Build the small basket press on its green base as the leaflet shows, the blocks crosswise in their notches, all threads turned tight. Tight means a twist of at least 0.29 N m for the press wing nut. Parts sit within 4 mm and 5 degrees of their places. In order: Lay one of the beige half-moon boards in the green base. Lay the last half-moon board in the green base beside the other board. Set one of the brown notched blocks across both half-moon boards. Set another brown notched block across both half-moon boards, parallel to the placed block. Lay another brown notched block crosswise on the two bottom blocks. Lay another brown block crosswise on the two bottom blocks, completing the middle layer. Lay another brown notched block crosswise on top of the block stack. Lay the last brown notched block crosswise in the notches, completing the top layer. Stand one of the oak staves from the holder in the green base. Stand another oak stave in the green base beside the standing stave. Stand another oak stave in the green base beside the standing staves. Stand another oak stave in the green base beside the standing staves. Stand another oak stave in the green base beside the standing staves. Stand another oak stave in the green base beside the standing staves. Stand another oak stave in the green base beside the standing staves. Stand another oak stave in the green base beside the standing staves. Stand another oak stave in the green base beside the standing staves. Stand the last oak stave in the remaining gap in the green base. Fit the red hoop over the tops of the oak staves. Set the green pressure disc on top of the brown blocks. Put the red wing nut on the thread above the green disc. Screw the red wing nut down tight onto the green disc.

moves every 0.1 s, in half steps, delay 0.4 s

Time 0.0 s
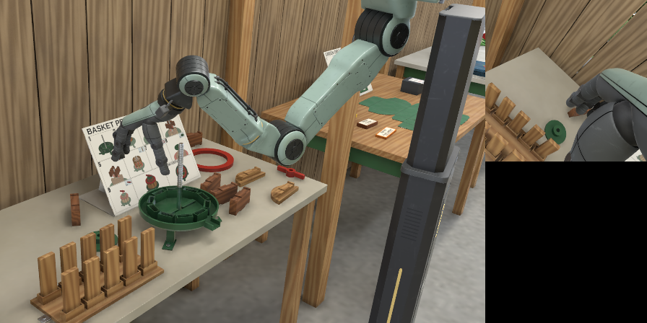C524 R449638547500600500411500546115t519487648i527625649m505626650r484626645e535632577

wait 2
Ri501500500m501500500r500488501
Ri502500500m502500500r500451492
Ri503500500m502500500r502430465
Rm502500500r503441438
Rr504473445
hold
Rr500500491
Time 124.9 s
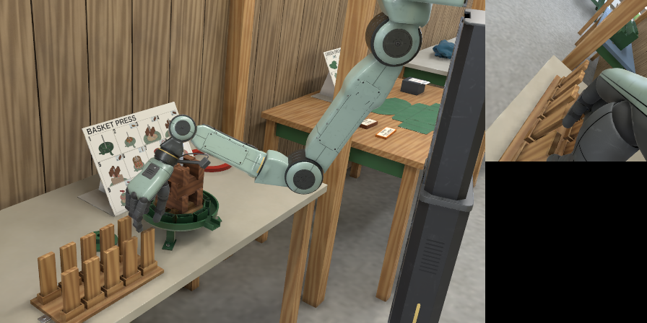C524 R452689563493600506441501420027t520524648i520588650m508552590r487548579e552653581

R502532501
R502534501
R500526500497500500500
R500514500
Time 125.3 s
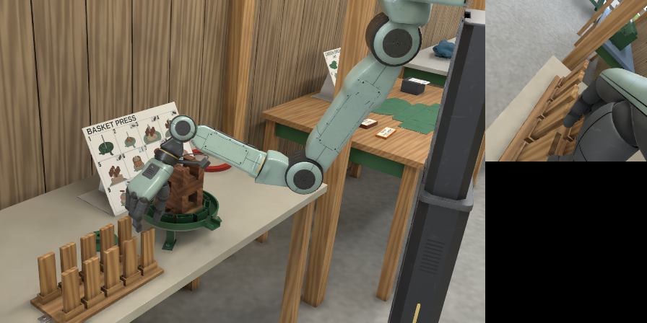C524 R452690563493600506440500420026t519525649i520588650m508552590r487548579e553653582

hold
hold
hold
Rt500502500i500498500
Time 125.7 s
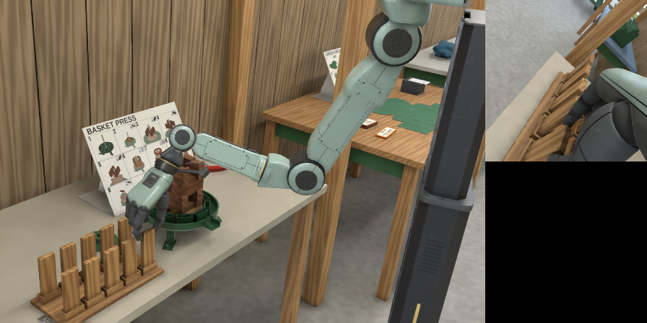C524 R452696563493600505440500420026t520525649i520588650m508552590r487548579e554654582

Rt500504500i500496500
Rt500504500i500496500
Rt500504500i500496500
Rt500499500i499500500
Rt500504499i500495499m500500499r500500499
Rt500509498i501490498m500500496r500500497
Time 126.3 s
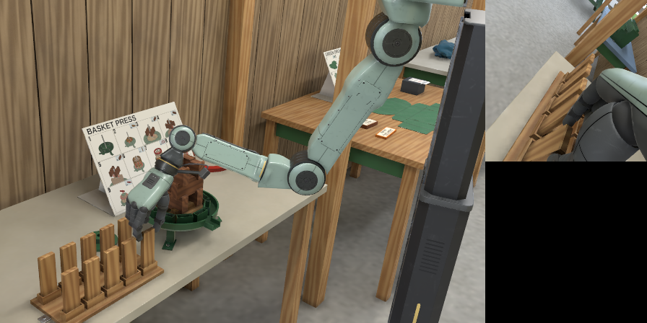C524 R452696563493600505440499420024t520526649i520586650m508552590r487548579e554654582

Rt501513497i502488497r500500496
Rm500500496
Rt501512498i502488498m500500496r500500497
Rm500500496r500500497
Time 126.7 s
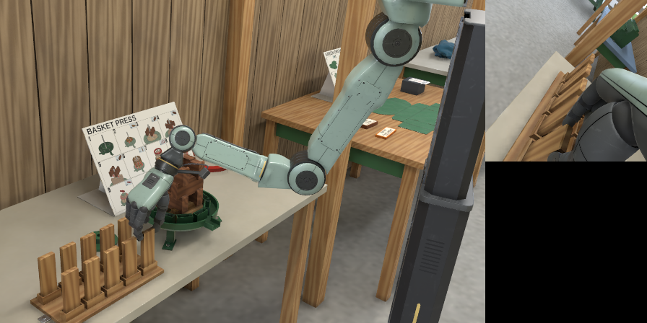C524 R452696563493600505440499420021t520528648i520584650m508552589r487548579e554654582

Rm500500496r500500497
Rm500500496r500501497
Rm500500496r500501497
R500496500
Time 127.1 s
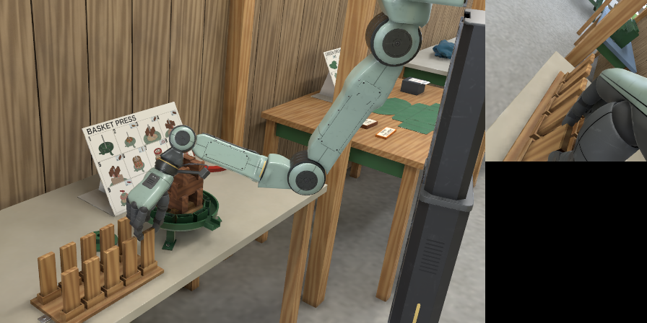C524 R452696563493600505440499420019t520529648i520583650m508552583r487548575e554654582

R500486500m500501498r500501497
R500476500
R500464500
R500456503m500501499r500502499
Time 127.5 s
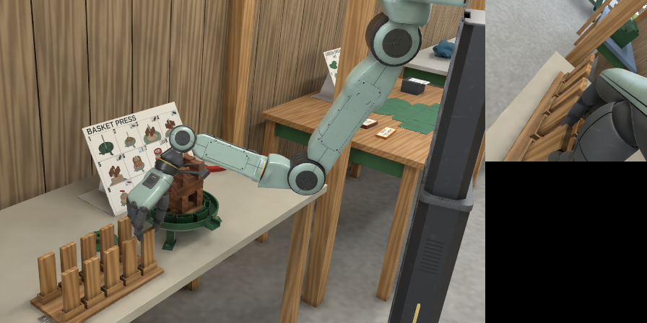C524 R452696563493600505440499420019t520529648i520583650m508552578r487549571e554654582

R500454513
R497454531501496498500
R492454564501492498500
R487456592500486500500
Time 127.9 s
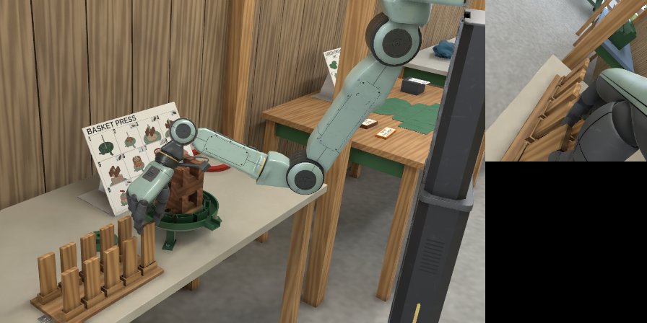C524 R452690563493600505440499420020t520529648i520583650m508553577r487550568e553654582

R482458603500480500500
R479460606498472499500
R478466608500466497500
R476474604501462498500
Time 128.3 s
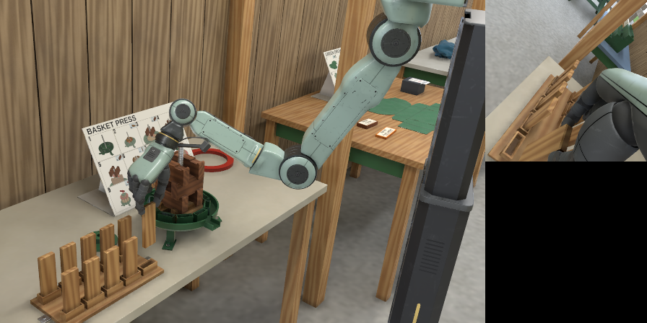C524 R451680573493600505443500418020t520529648i520583650m508554576r487552567e549652585

R478486592501464498500
R481496584501468498500
R486504580502470501500
R493512581502476501500
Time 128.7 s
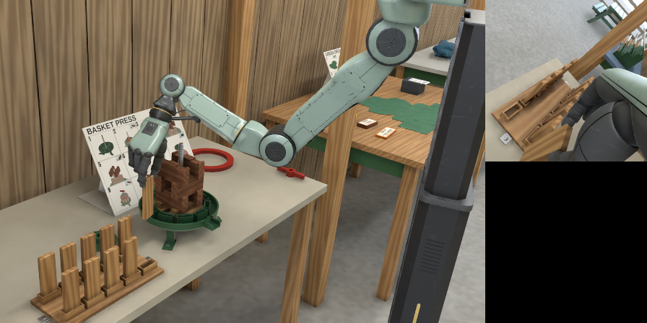C524 R446672597492600502464499407020t520529648i520583650m508554576r487552567e536642597

R502516581502480501500
R506516569502486501500
R510514553501492498500
R506508529
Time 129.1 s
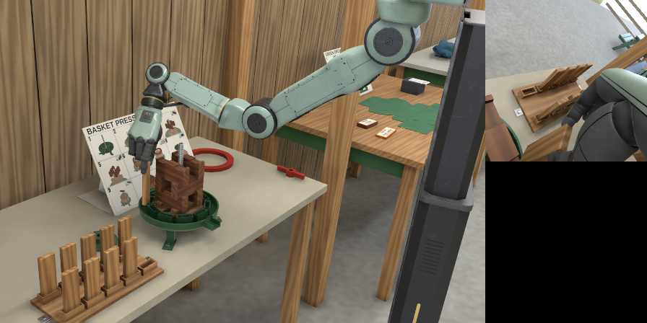C524 R443672616491600500488499401020t520529648i520583650m508554576r487552567e524628610

Rt502512497i501489497
R500498500502500501500
hold
R500500500
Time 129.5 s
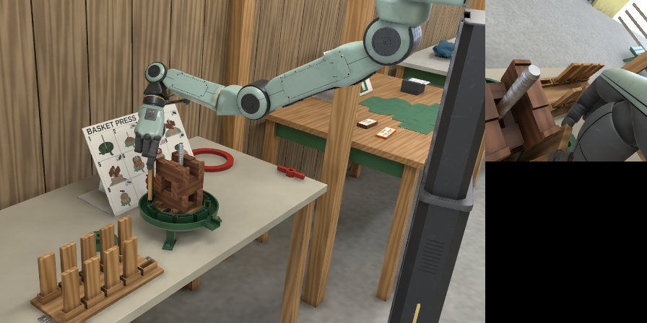C524 R444675630492600499498499400020t520529648i520583650m508554576r487552567e520618619

R500504500
R500506500
R498510499
R498516499500498500500
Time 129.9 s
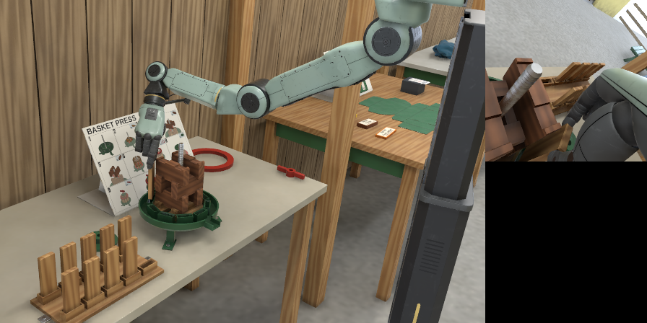C524 R444675630491600500498500400020t520529648i520583650m508554576r487552567e520617620

R500520500
R500522500
R500522500
R500522500
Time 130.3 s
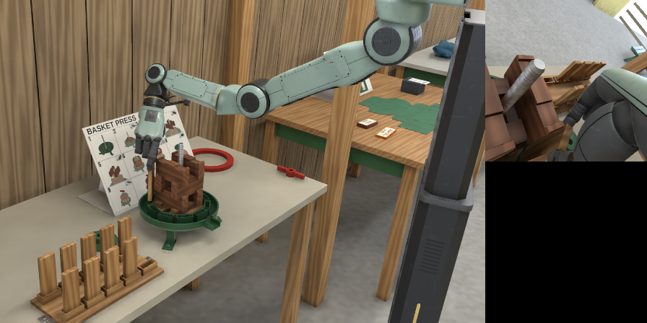C524 R444677630491600500498500400020t520529648i520583650m508554576r487552567e520617620

R500518500
R500512500
R500506500
hold
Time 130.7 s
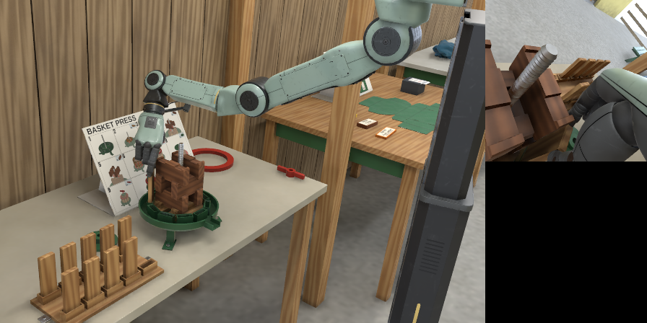C524 R444682630491600500499499400020t520529648i520583650m508554576r487552567e519616620

hold
Rt500507499i501494499
Rt500501500i500499500
Rt500499500i500501500
hold
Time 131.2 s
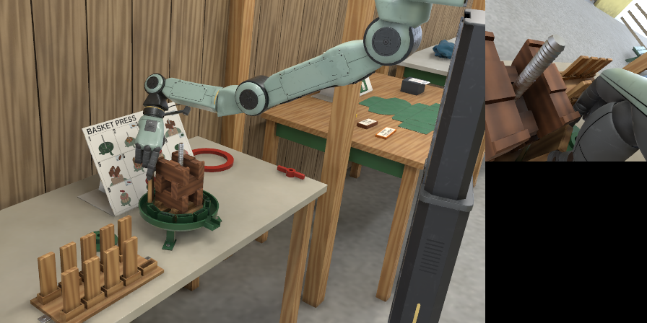C524 R444684630491600500499500400021t520529648i520583650m508554576r487552567e519615620

Rt500499500i500501500
Ri500501500
Rt500499500i500501500
hold
R500494500
R500482500
R500470497
R497460492500502500500t500499500m500500501r500499501
